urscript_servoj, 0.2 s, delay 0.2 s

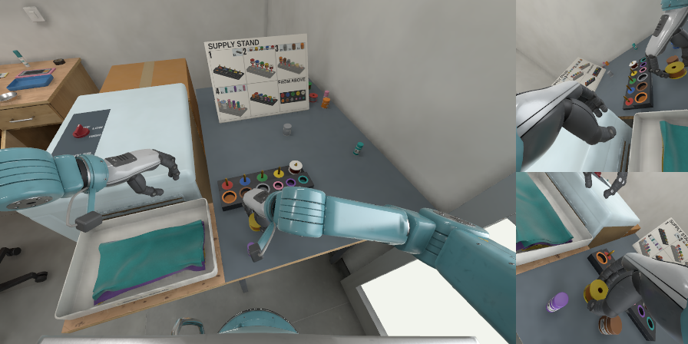R joints 52 23 -74 128 23 -90 54, 368 3 55, 0 0 -100, 84 54 0, 34, tips 15 21 124, 21 71 125, 4 69 125. L joints 83 82 -89 139 48 -38 40, 418 218 147, 20 -14 -97, -80 55 -25, 32, tips 15 -23 124, 21 -70 125, 4 -70 125. Torso joints 307. Base. Head 0 50. Camera 145 0 518, 64 0 -77, 0 -100 0
servoj([0.9146, 0.4030, -1.2828, 2.2342, 0.4015, -1.5637, 0.9371]) # right
rq_move(164) # right
set_thumb([0.015, 0.021, 0.124]) # right
set_index([0.021, 0.071, 0.125]) # right
set_middle([0.004, 0.069, 0.125]) # right
servoj([1.4538, 1.4282, -1.5558, 2.4346, 0.8440, -0.6703, 0.7009]) # left
rq_move(171) # left
set_thumb([0.015, -0.023, 0.124]) # left
set_index([0.021, -0.070, 0.125]) # left
set_middle([0.004, -0.070, 0.125]) # left
set_torso([0.307])
set_base([0.000, 0.000, 0.0000])
set_head([0.0016, 0.8795])

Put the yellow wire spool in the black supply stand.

servoj([0.9865, 0.4193, -1.1899, 2.1666, 0.4945, -1.5786, 0.9337]) # right
rq_move(204) # right
set_thumb([0.016, 0.032, 0.122]) # right
set_index([0.021, 0.062, 0.123]) # right
set_middle([0.004, 0.067, 0.124]) # right
servoj([1.4531, 1.4277, -1.5561, 2.4342, 0.8428, -0.6701, 0.7016]) # left
set_index([0.021, -0.071, 0.125]) # left
set_base([0.000, 0.000, 0.0001])
set_head([-0.0002, 0.8795])
